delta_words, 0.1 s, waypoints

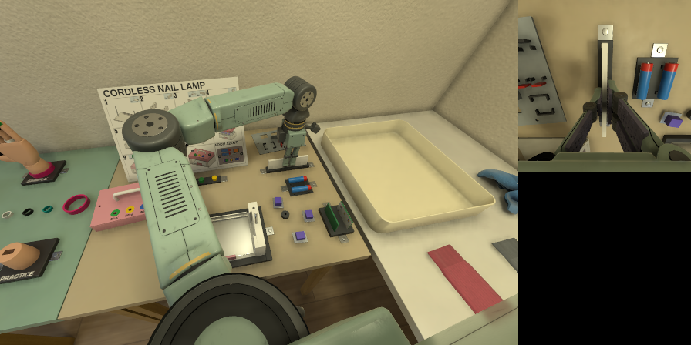R 104 501 504, 0 100 0, 18 0 -98, 6. Base. Camera 545, 0 75 66, 100 0 0

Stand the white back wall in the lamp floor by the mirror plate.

R left 1 up 24 tipaway 0 close 6 B500501500
